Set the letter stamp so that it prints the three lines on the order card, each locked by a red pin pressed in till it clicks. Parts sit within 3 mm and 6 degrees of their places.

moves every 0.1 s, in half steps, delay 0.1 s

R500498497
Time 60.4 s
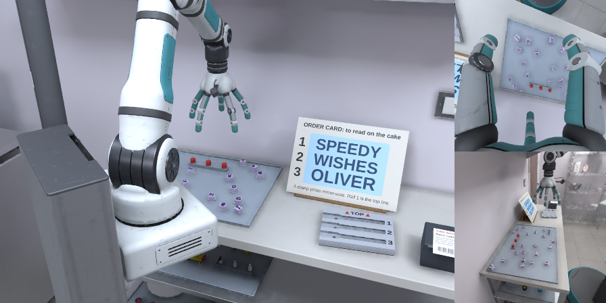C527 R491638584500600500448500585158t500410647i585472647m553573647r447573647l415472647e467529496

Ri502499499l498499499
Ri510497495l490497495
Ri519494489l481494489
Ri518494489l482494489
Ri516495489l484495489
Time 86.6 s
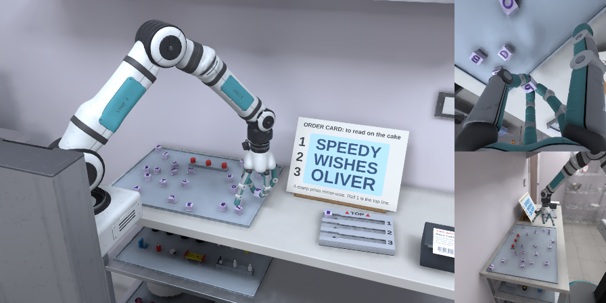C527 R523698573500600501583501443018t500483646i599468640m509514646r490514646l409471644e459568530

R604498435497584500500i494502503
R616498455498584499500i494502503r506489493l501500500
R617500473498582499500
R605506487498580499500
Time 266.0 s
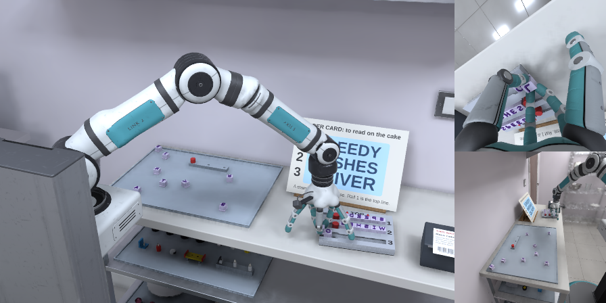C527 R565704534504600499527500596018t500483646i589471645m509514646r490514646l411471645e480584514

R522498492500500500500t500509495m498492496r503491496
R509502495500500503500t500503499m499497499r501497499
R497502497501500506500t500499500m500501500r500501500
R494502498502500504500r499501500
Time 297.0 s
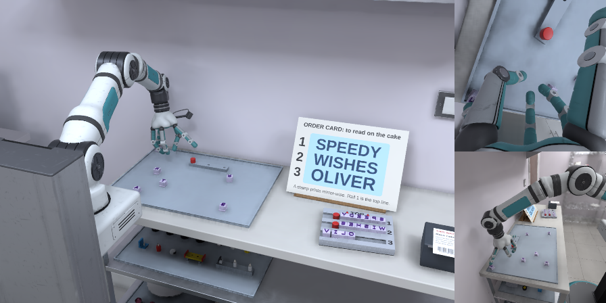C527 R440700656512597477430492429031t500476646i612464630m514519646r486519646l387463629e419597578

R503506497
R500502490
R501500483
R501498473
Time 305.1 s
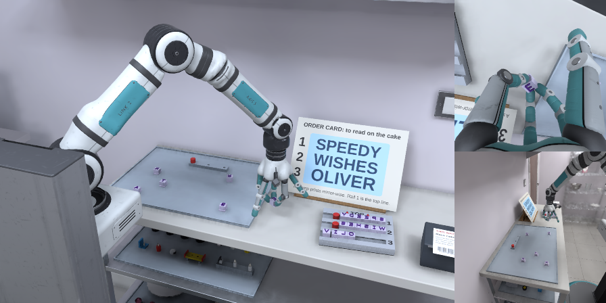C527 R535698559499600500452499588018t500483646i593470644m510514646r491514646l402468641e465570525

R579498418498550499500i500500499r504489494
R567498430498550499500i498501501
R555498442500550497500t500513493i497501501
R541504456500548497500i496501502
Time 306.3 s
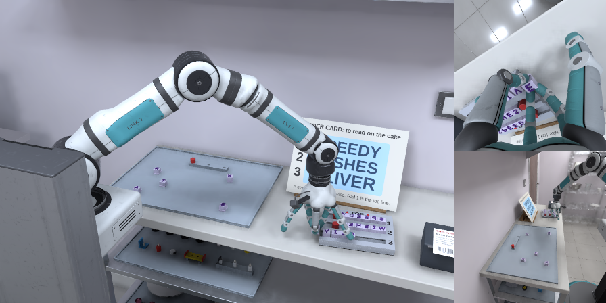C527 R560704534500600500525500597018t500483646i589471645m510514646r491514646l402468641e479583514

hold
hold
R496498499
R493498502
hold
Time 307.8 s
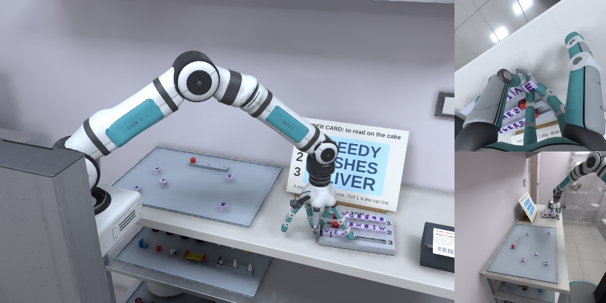C527 R561704534501600500526500596018t500482646i589471645m510513646r490513646l402468641e479583514

R528498491
R528496491
R526498490t500510494m498492496r502492496
R512502494500500500500t500504498m499497499r501497499l499500500
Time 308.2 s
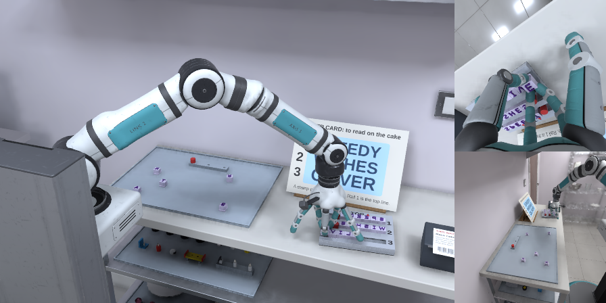C527 R568704533502600500528500596018t500482646i589471645m510513646r490513646l402468641e482587514

R494506501500500503500t500499500m500501500r500501500
R490504500m501501500r499501500
hold
Rt500499500m501501500r499501500l501500501
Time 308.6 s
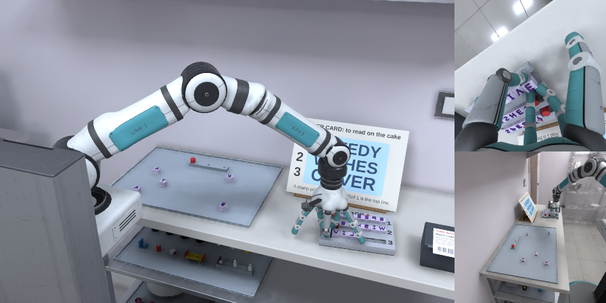C527 R568705532500600500528500596021t500481646i589471645m510515646r490515646l402468641e483589513

Rt500497500m502502500r498502500
Rt500496500m503503500r497503500l501500501
hold
Rt500499500i502499499l499500499
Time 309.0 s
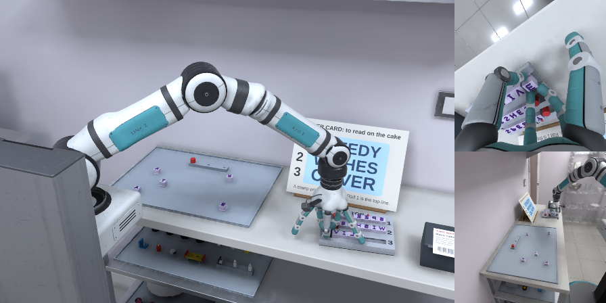C527 R568705532500600500528500596027t500477646i589471645m513517646r488517646l402468642e483589513

Ri512496493m501502500r499501500l494498495
Ri516495490l488496491
Rt500499500i515495490r499501500l489496492
Ri511496492
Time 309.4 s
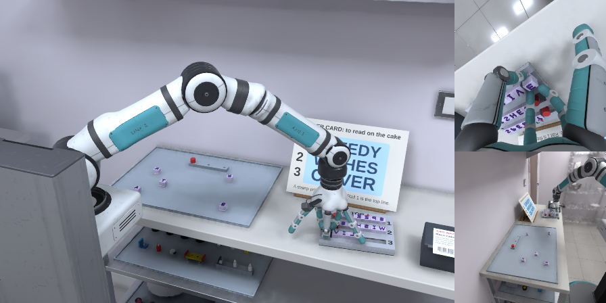C527 R568705532500600500528500596030t500477646i601467638m514519646r487519646l398467638e483589513

Ri508497494l492497493
Ri506498495l496499496
Rt500498500i504499497m501502500r499502500l496499496
Rt500497500m502503500r498503500l497499497
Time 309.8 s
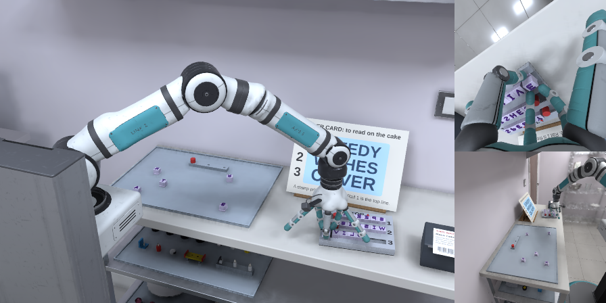C527 R568705532500600500528500596032t500476646i611464631m514519646r486519646l390464632e483589513

R497494497
R497492497
R498492499
R497496500
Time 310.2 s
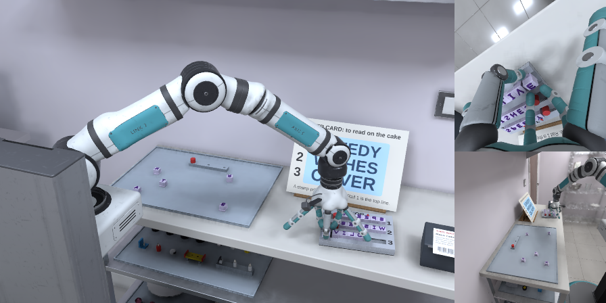C527 R568705532500600500528500596038t500473646i613463629m516522646r484522646l387463629e483589513

R497500500
R497504500
hold
R498500499
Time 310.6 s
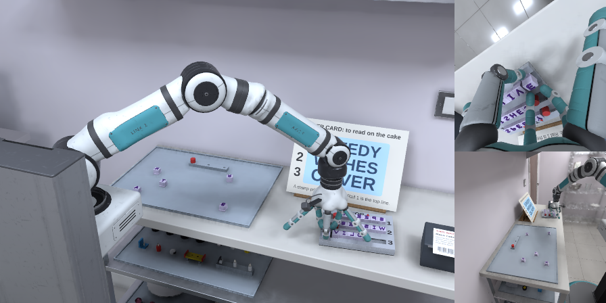C527 R568705532500600500528500596038t500473646i612463629m516522646r484522646l387463629e483589513

Rt500501500m500499500
R497498497t500504500m497496500r502497500
hold
Rt500504500m497496500r502497500
Rt500499500m500499500r499500500
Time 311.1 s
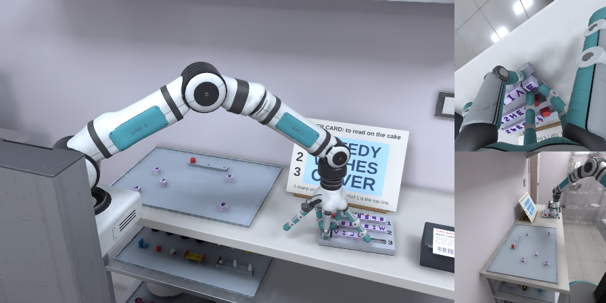C527 R568705532500600500528500596031t500477646i612463629m514519647r486520646l387463629e483589513

Rt500504499m498497499r502497499l501500501
Rt500501500m499499500r500500501l499500500
Rt500499500r500501500
Rt500504498i499500501m497496498r503496498l501501501
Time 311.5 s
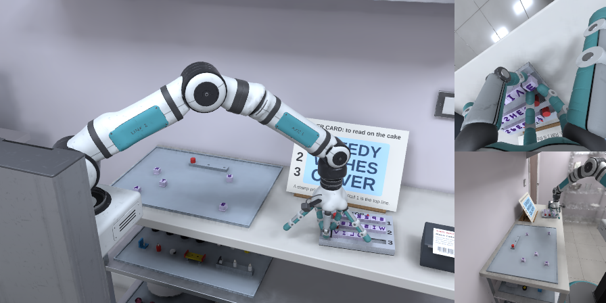C527 R568705532500600500528500596028t500479646i612463629m512517646r486519646l387463629e483589513

Rt500510495i496501504m494491495r506492495l505501504
Rt500513494i494502505m493490494r507490495l505501504
Rt500506497i496501503m497495497r503495498l501500501
Rt500498500i501500499m502502500r499501500l496499497
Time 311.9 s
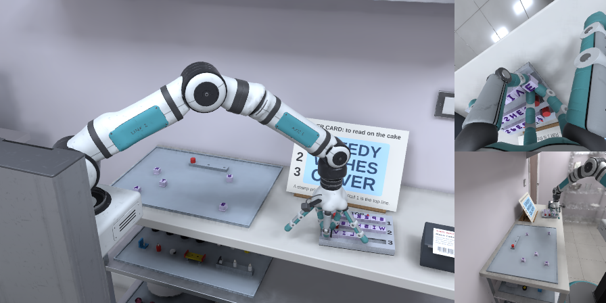C527 R568705532500600500528500596019t500482644i608465634m509513644r490515644l395466636e483589513

Rt500493502i505499495m506507502r496505502l493498494
Rt500492502i505499495m506508502r495506502l494498494
Rl496499496
Ri502499499m502503501l497499497
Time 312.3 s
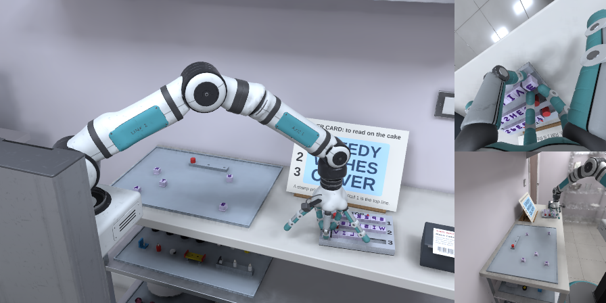C527 R568705532500600500528500596033t500475646i611464630m514520646r486520646l390464632e483589513

Rl498499498
hold
Rl496499496
hold
hold
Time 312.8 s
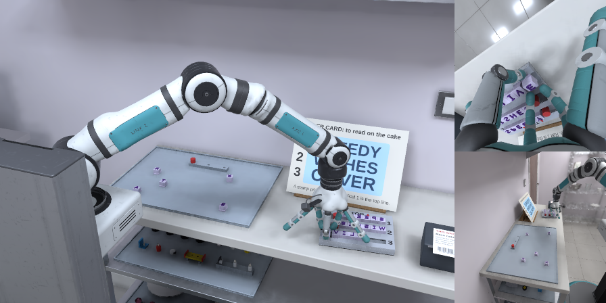C527 R568705532500600500528500596037t500474646i613463629m515521647r485521646l389464631e483589513

R499498502
hold
R497498503
R497498503
R499498504
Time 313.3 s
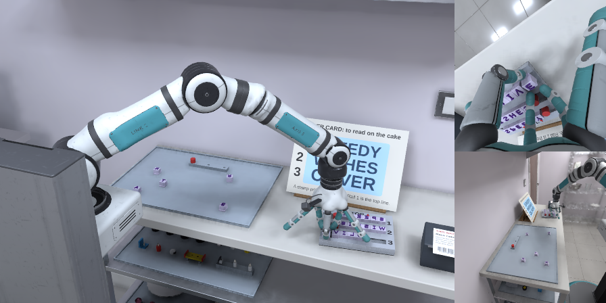C527 R568705533500600500528500596037t500474646i613463629m515521647r485521646l389464631e483589514

hold
hold
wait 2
R497498500
R499498502
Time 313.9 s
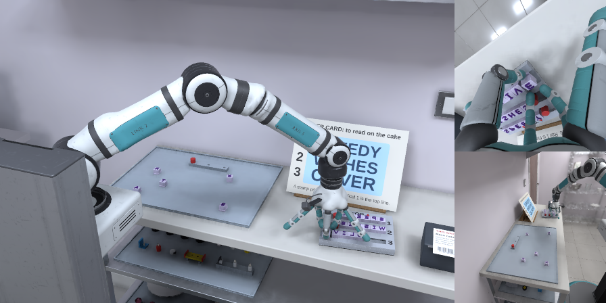C527 R569706533500600500528500596037t500474646i613463629m515521647r485521646l389464631e483590514

R499498504
hold
hold
hold
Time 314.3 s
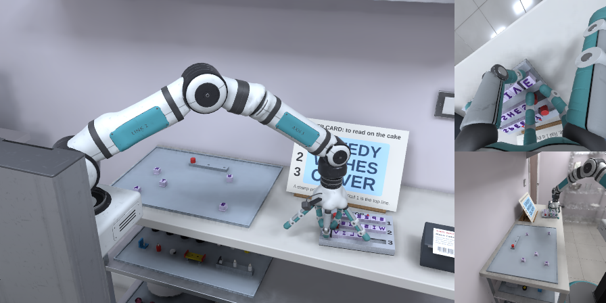C527 R569706534500600500528500596036t500474646i613463629m515521647r484521646l389464631e483590514

R497498497
R497496495
hold
R497496495
hold
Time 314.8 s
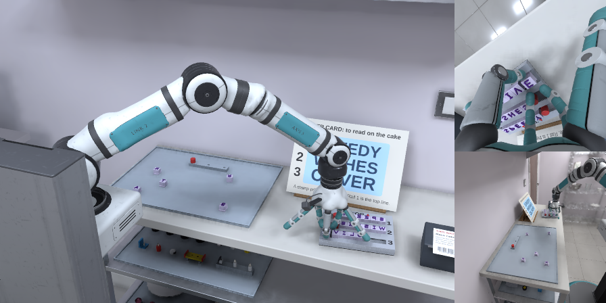C527 R569705533500600500528500596037t500474646i613463629m515521647r484521646l389464631e483590514

hold
hold
R498494496
R497492495t500501500m499498500r501499500l498499498
R497486495
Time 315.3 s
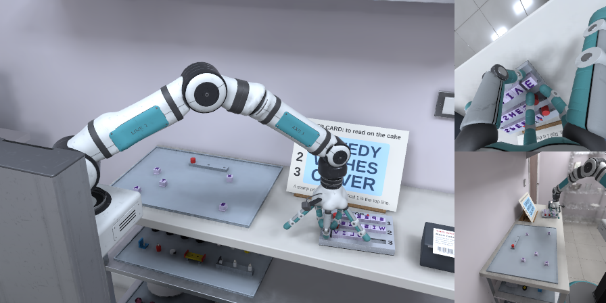C527 R568705533500600500528500596037t500474646i613463629m515521647r484521646l389464631e483589514

R494480501500502500500t500506498i499501501m497495498r503496498l500500499
R486472511500512500500t500502500i500500499m499499500r501499500l498499498
R475470528500526500500t500504499i499500500m498497499r502497499l499500499
R454478553500548500500t500498501i502499498m501501501r499501501l497499497
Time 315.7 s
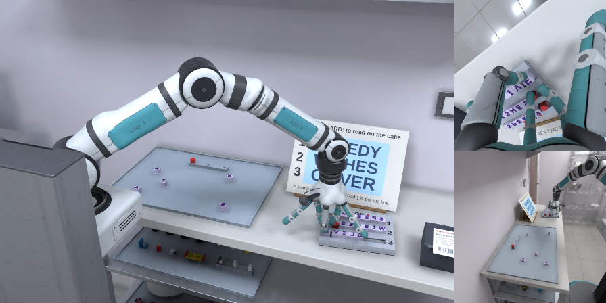C527 R567701534500600500534500594030t500477646i610464632m513518646r486519646l390464632e482587514

R437490575500566500500i502499498
R423496592500578500500t500498501r499501501
R416496597502582501500i504499496
R415496599502582501500
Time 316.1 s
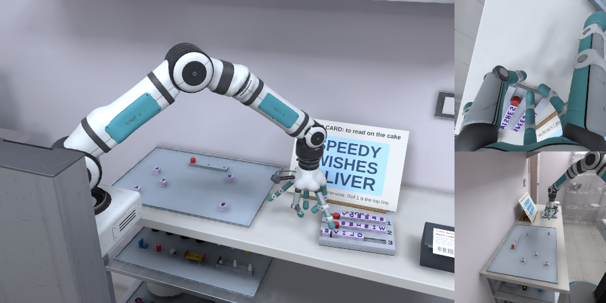C527 R553699551500600500575500566032t500476646i609464632m514519647r486519646l388463629e475579521

R417498600500582500500
R415498601500582500500
R415498599502582501500
R418496598503580500500
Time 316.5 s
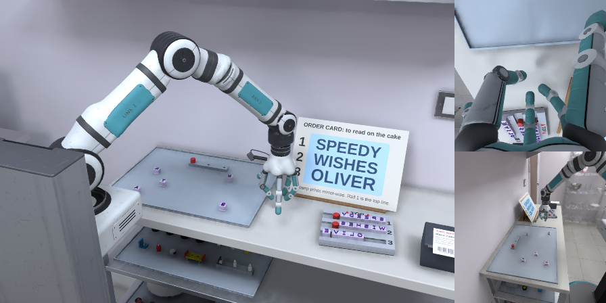C527 R535699573500600499599500511032t500476647i610464632m514519647r486519647l387463629e466575531

R418498595502580501500
R419498597502580501500
R420498595500582500500
R424498590500582500500
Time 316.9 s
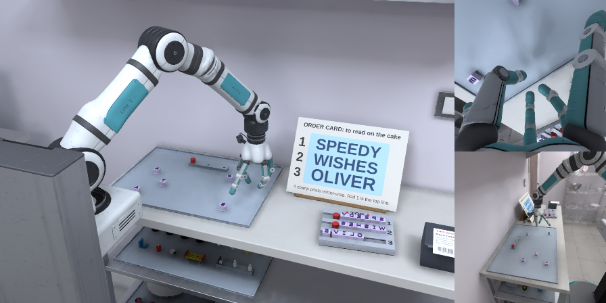C527 R518699595500600500588500453032t500476647i610464632m514519647r486519647l387463629e458573540

R429498584502582501500
R439498572503582500500
R449498559501582498500
R462500544500582500500
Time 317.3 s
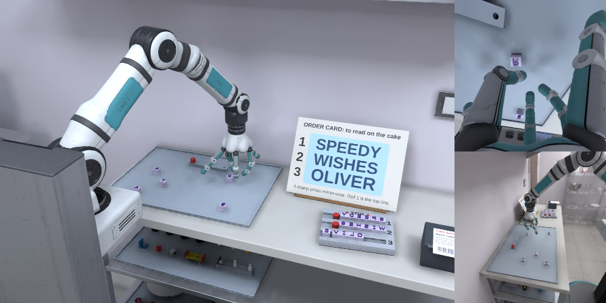C527 R503699612500600500545499411032t500476647i610464632m514519647r486519647l387463629e451575549

R472504531502576501500
R482512519502560501500
R490516510500540500500
R497512503500520500500
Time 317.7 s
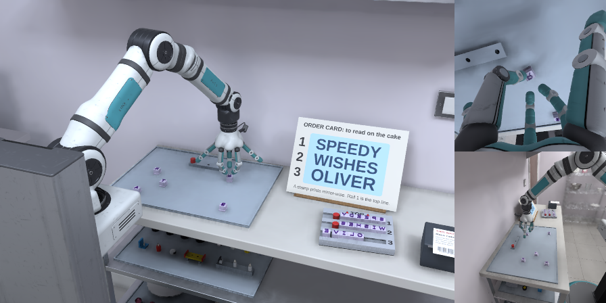C527 R498701619500600499496499400032t500476647i610464632m514519647r486519647l387463629e449577553

R500506500
hold
hold
hold
hold
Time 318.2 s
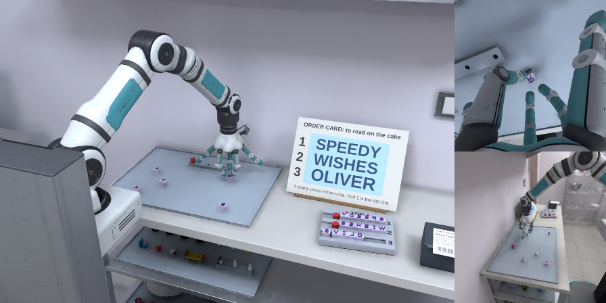C527 R498702619500600500491500400032t500476647i610464632m514519647r486519647l387463629e449578554

hold
hold
R500500497
R501500496
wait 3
R501502498501502498500
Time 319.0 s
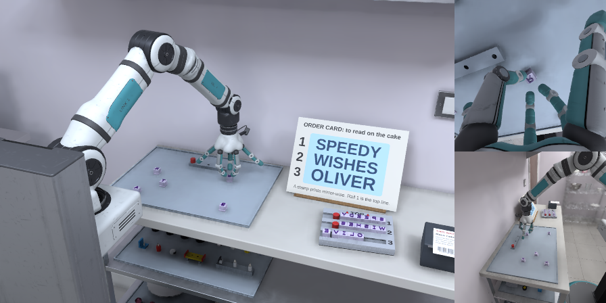C527 R498703619500600500491500400032t500476647i610464632m514519647r486519647l387463629e449578554

R503510500501504498500
R500520500
R500528500t500502500i503499497m499499500r501499500
R501524498t500503499i502499498m498498499r502498499
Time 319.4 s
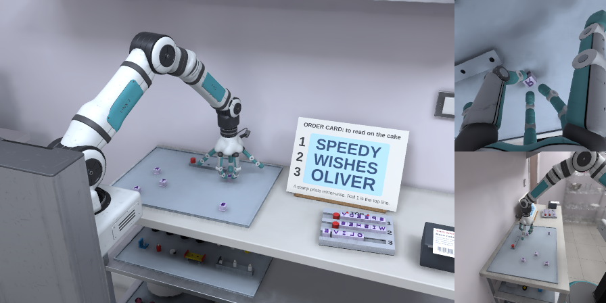C527 R498706619500600500489500401032t500476647i610464632m514519647r486519647l387463629e450579555

R500514497t500506497i500500499m496495497r504495497l504501504
R500504497t500502500i502499498m498498500r502498500l499500500
Rt500502501i503499497m498498501r502498501
Rt500501502m499498502
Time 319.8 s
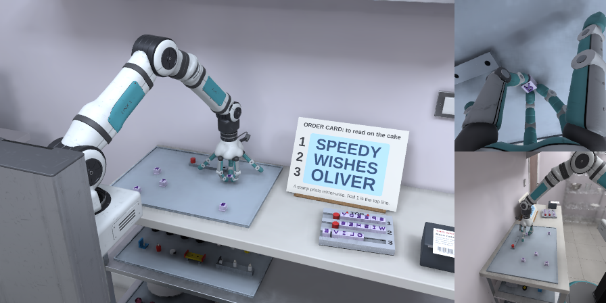C527 R498709619500600500490500401024t500480646i610464632m511516646r488516646l388464630e451582556

Rt500503501m498497501r502497501l499500499
Rt500501500m500499500r500499500
Rt500505497i501500499m497496497r503496497l501500500
Rt500510494i498501501m494492494r505492495l503501503
Rt500513492i495502504m493490493r507491494l505502505
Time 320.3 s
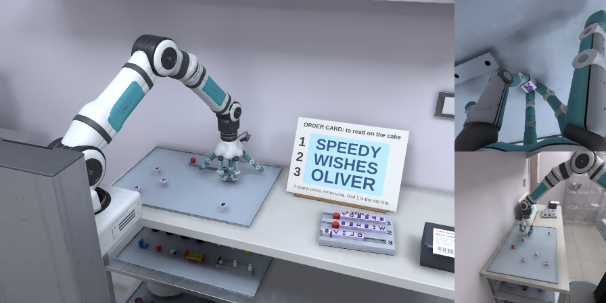C527 R498709619501600500490500401020t500481647i610464632m510515647r490515647l389464631e451581556

R500488497i495502504l506502505
R501476496500498500500t500508496i496501503m497493497r504493496l506502505
R511456483500486500500i498500501r504492496l505501504
R523444465500468500500
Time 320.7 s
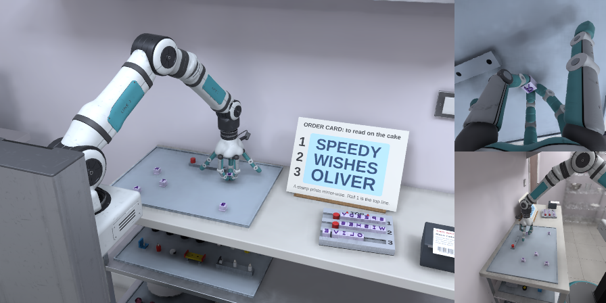C527 R498707619501600500490500400018t500483645i601468640m509514646r490515646l396467637e450580555

R545452438502446501500t500509496i501500499m497492496l502501502
R559474414499428502500t500511494m495491494r505490494
R570490404499420502500t500513493m495490494r505489493
R569496402500418500500l501500500
